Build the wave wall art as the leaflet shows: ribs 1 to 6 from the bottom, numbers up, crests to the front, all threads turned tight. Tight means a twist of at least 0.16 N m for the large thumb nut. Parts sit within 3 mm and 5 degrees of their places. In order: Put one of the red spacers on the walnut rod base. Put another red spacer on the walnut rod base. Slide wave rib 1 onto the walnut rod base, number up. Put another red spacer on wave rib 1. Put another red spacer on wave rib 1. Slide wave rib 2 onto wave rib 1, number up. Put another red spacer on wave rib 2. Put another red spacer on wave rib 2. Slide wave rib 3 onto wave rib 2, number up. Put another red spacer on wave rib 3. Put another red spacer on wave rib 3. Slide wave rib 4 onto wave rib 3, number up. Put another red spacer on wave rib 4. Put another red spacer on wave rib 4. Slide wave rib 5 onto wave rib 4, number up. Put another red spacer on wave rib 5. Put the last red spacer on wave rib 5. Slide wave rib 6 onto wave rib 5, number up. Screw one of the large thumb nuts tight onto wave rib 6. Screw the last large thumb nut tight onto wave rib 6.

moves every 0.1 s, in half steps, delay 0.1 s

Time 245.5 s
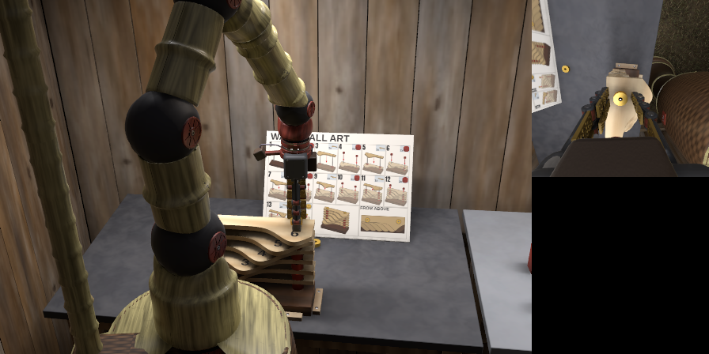C528 R506690567500600500496500400046e470547503

R505444518500484500500
R512426537500476500500
R516432557500468500500
R522448575500464500500
R524474583500464500500
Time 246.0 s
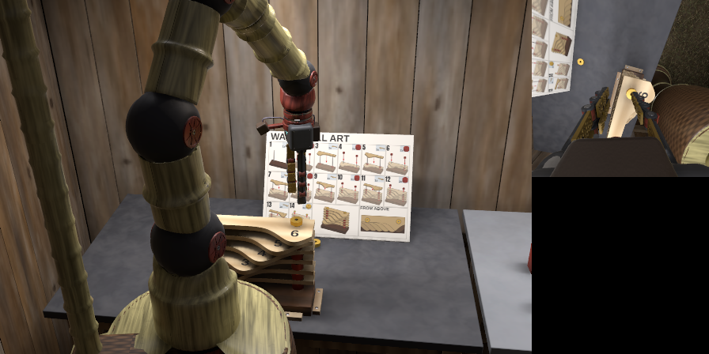C528 R509676577500600500516500401046e469545502

R522500584500464500500
R520522576500462500500
R518534568503462501500
R514546561503462501500
R512554553502462499500
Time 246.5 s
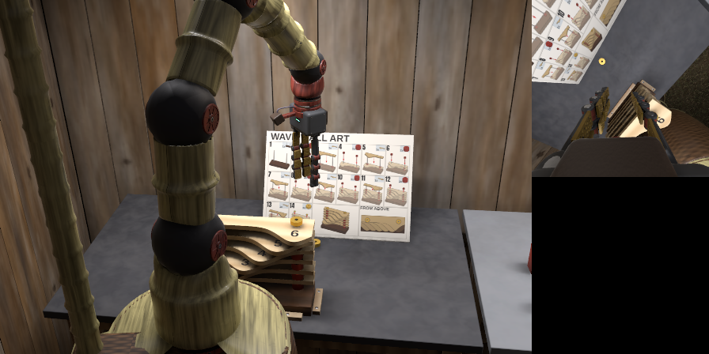C528 R515680599499600499549500413046e476551519

R509560548502462499500
R510564545503462501500
R509568541504464500500
R507572537503464498500
R505574534502462499500
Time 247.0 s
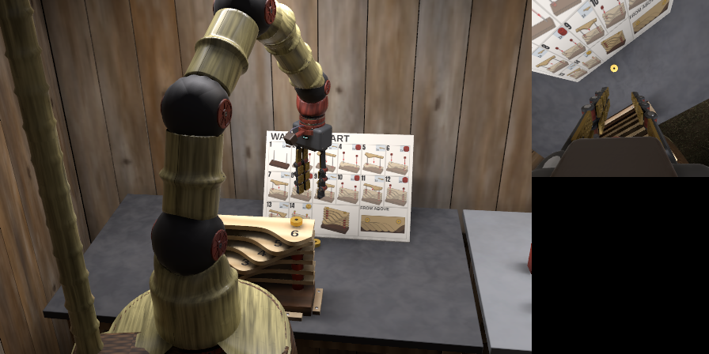C528 R518698612499600499576500435046e483562536

R503580530502462499500
R504588528502462499500
R505594525502464499500
R504592519504468500500
R501584513504472500500
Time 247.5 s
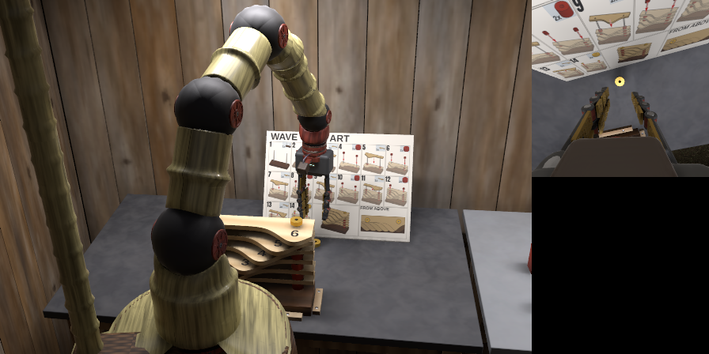C528 R521724621499600499595500468046e490581553

R500562504502480499500
R497538499502488499500
R499514498
R498502497
hold
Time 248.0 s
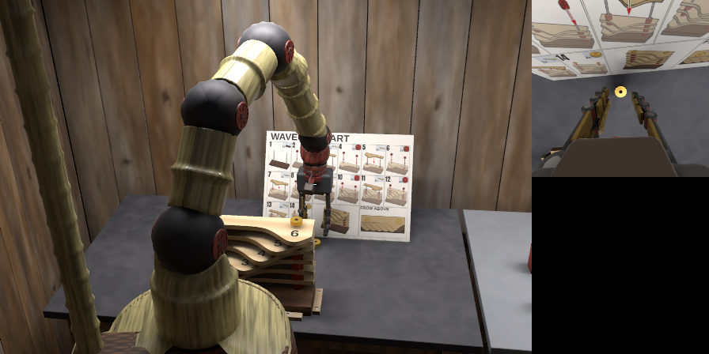C528 R521734622500600500598500478046e491588557

hold
R499514498
R497530499
R496538498
R499530498502500499469
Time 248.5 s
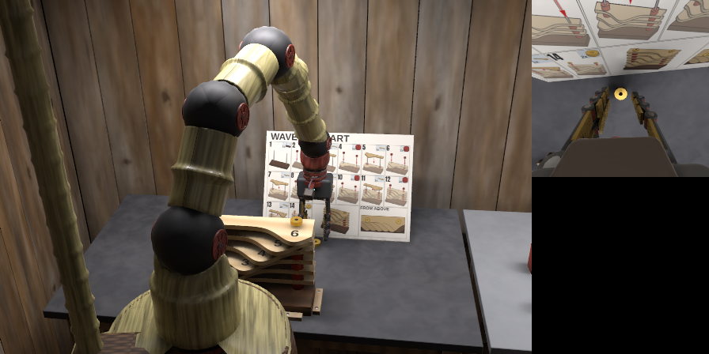C528 R521739622500600500598500478046e492590559

R498522497
R499512498
hold
hold
hold
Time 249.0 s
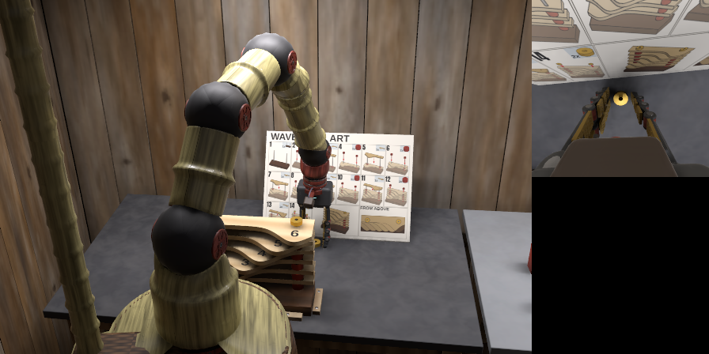C528 R521744622500600501598500478037e493594560

hold
hold
hold
R496486498500498500500
R494470494500494500500
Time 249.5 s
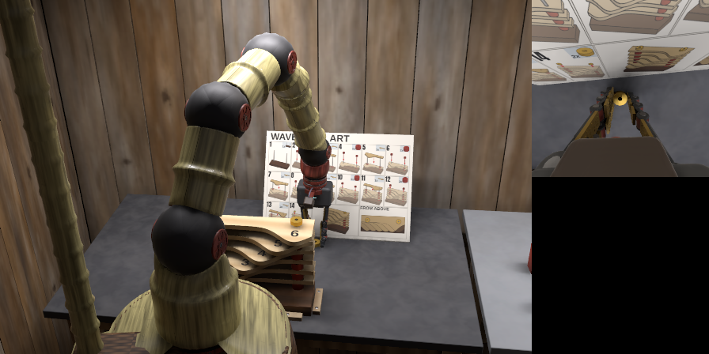C528 R521743622500600500598500478026e493593560

R485444490500484500500
R474422483500474500500
R466414476500468500500
R461420472498464501500
R459428473498464501500
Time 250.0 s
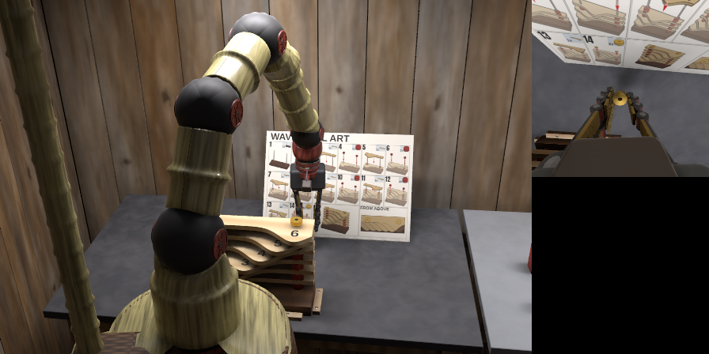C528 R515727618500600501600500499026e488582553

R459432473498464501500
R461436472498464501500
R460440470498464501500
R458444471498464501500
R458446471500464500500
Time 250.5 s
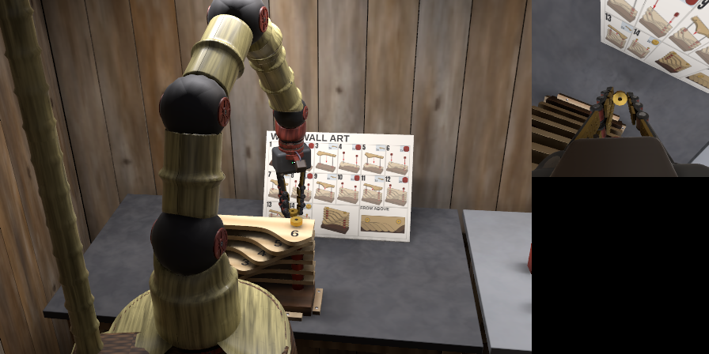C528 R503709610500600501594500535026e478566540

R459448468500464500500
R459450468498464501500
R459452468498464501500
R456454467498464501500
R454456464498466501500
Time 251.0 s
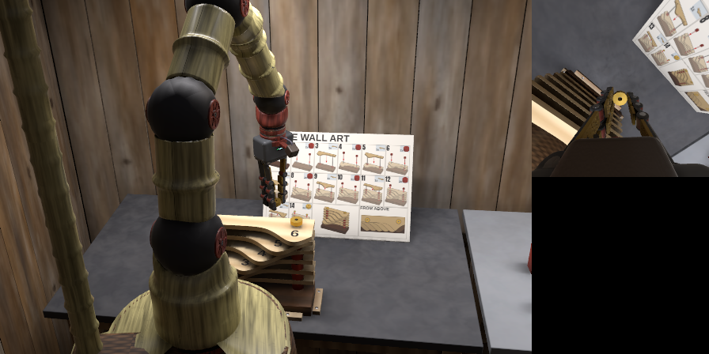C528 R493698603500600501578499562026e472558531

R453456462498466501500
R452460460501464502500
R451464459501464502500
R447468454498464501500
R441470453498464501500
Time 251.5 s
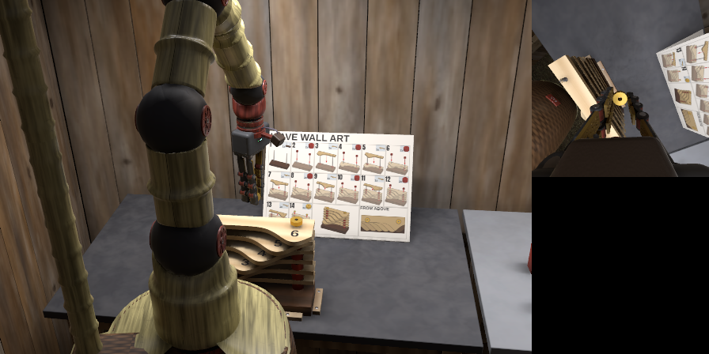C528 R480688593500600501554499584026e464550517

R436478449498464501500
R433484446499466503500
R433492446499468503500
R437496450498474501500
R453500462498482501500
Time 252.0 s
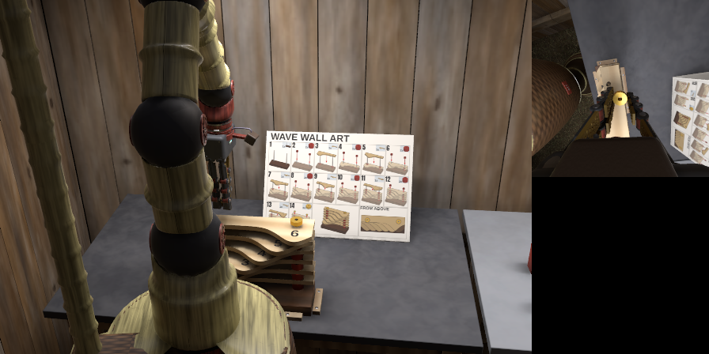C528 R462684579500600501524499597026e458545503

R473500476499488503500
R490500490
hold
hold
hold
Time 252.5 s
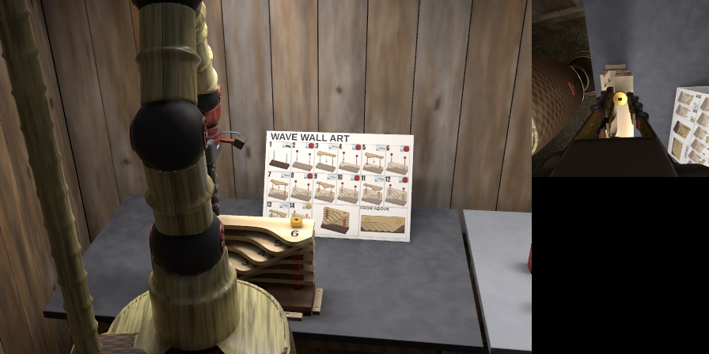C528 R456685576499600500517500598026e456544499

R501496497
hold
R502500499
R503504501
R503508501
R503508501
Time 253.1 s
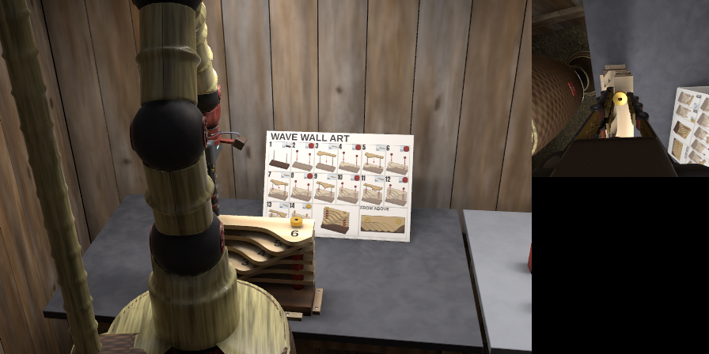C528 R456685576499600500517500598026e456545500

R503506498
R503504498
R501506497
R501506497
R502506499
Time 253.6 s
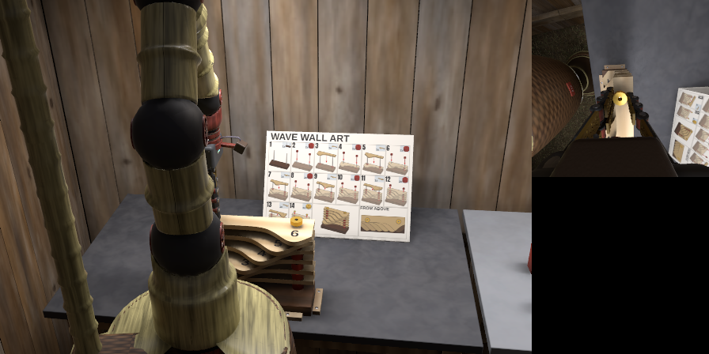C528 R456688576499600500517500598026e456545501

R502508499
R499508498
R501504497
hold
hold
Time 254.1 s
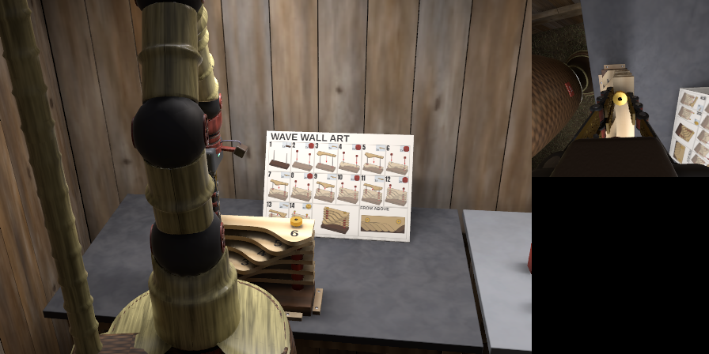C528 R456690576500600500517500598026e456546503

R500498500501516502500
R500498500501538502500
R500498500500570500500
R500498500500596500500
R500498500500610500500
